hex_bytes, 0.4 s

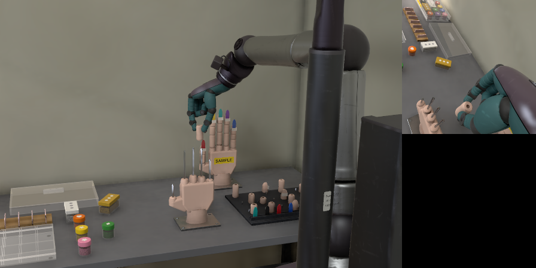R -1 355 1364, -10 99 -14, -83 0 56, 6, tips 15 32 124, 15 61 126, 6 44 64, -10 42 57, -22 42 52. Camera 616, 0 27 96, 100 -1 0

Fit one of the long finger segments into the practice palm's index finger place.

96286D90D8227F0763FFF8017E680A80081880C80180182F8057EF81E8017F5827
